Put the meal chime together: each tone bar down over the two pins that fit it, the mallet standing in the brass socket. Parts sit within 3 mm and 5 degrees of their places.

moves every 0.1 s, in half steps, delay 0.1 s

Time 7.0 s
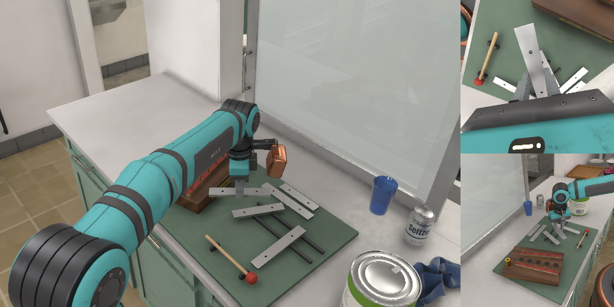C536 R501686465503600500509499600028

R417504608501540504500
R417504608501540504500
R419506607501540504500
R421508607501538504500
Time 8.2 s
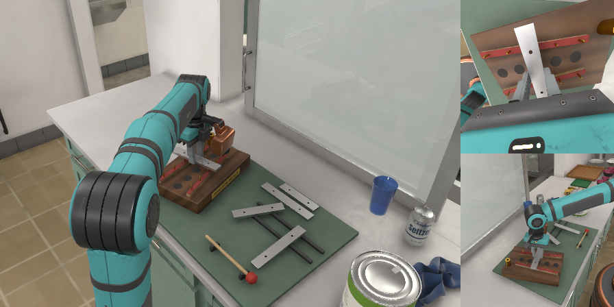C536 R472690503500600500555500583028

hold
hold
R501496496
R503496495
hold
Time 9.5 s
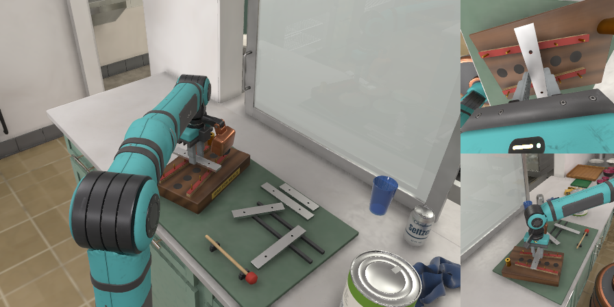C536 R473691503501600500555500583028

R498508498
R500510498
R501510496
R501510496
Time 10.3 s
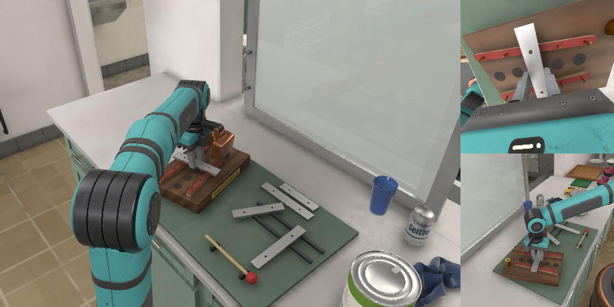C536 R472695503501600499555500583028

R500508498
hold
hold
hold
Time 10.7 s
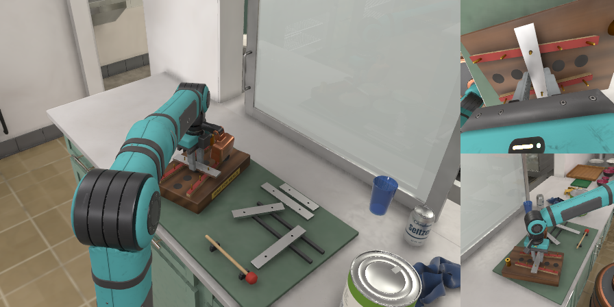C536 R472697503501600499555500583028

R501498496500500500510
R501498496500500500507
hold
R500498498
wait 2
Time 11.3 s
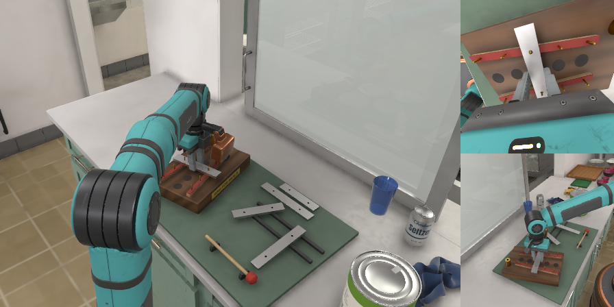C536 R472697503501600499555500583035

hold
hold
R500490498
R500476498
R510458488500494500500
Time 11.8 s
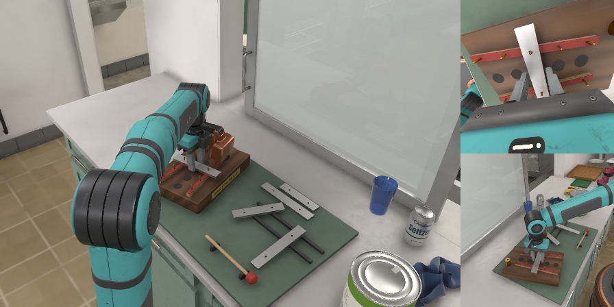C536 R472696503501600499555500583035

R532442472500482500500
R557438452502470500500
R578448436502462502500
R591468426500458502518
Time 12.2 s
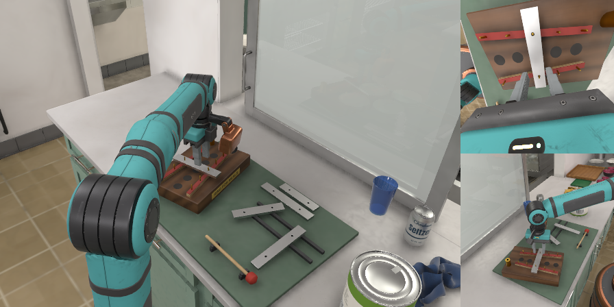C536 R481686497501600500542500591035

R596484421500456500500
R598498418500456500500
R598508418502456498500
R598518418500456500500
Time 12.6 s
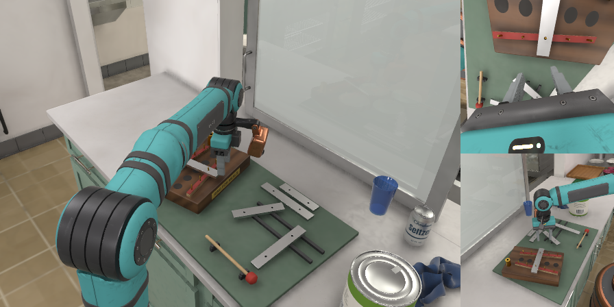C536 R498685483500600500516500599053

R596524421500456498500
R591538426500458500500
R578556434502460498500
R557564452500464500500
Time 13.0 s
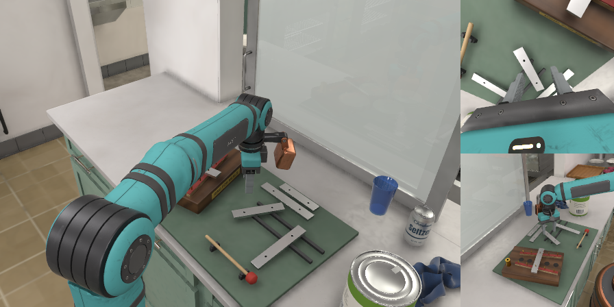C536 R514692470499600500490500599053

R534558472500472498500
R514540487500482498500
R503520493
hold
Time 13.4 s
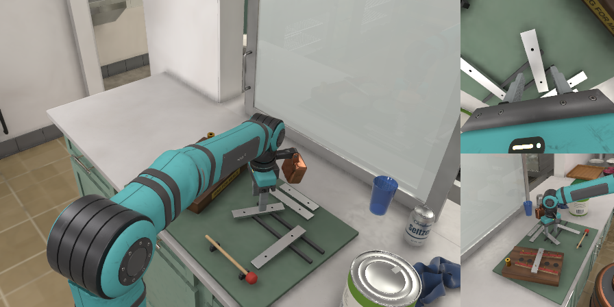C536 R518700466500600500476500597053

hold
R500498500
hold
hold
hold
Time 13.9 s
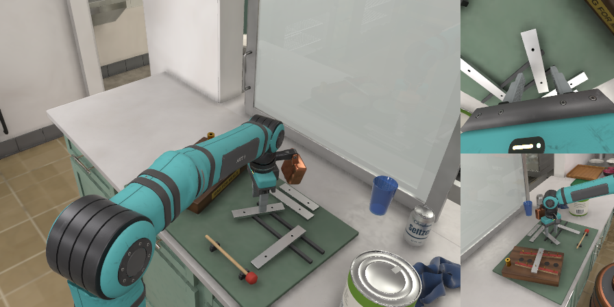C536 R518701467500600500476500597053

R498498498
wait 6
R500510500
R500522500
R500534500
R500534498
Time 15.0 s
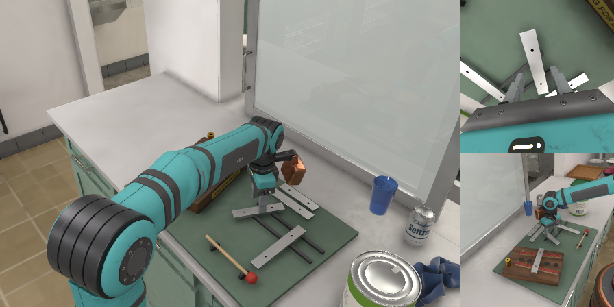C536 R519703467500600500476500597053

R500528498
R500518498
hold
hold
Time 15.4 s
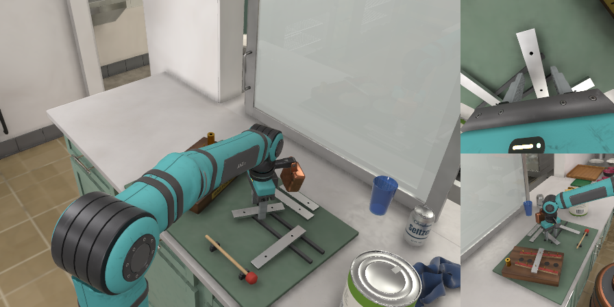C536 R519708467500600500476500597053

hold
R500498498500500500460
R500498498500500500460
R500498498500500500460
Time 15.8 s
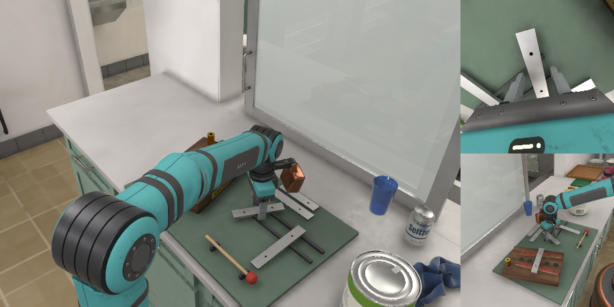C536 R519708467500600500476500597030

hold
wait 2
R498486498
R496472501500502500500
R483450517500512500500
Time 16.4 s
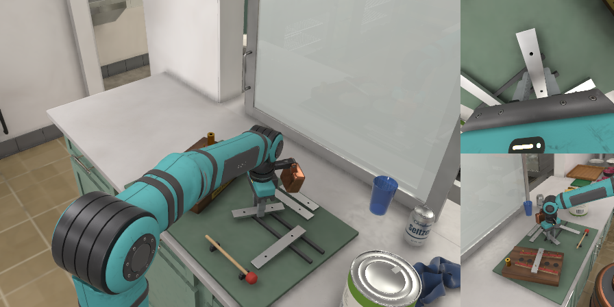C536 R518708467500600500476500597028

R468436536500524500500
R449428557500534500500
R437428570500540502500
R428434579500542502500
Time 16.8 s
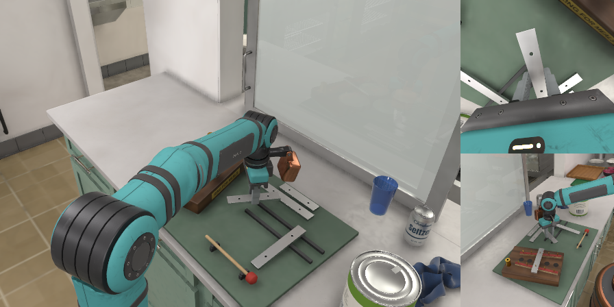C536 R512697474500600500491500600028

R425442584500544502500
R422454588500544502500
R420466591500544502500
R418480591500544502500
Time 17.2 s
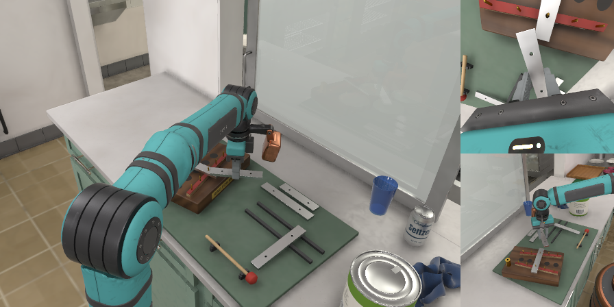C536 R499688489500600500519500598028

R418490591500542502500
R420502589500542502500
R427510583500540502500
R446518562502532502500
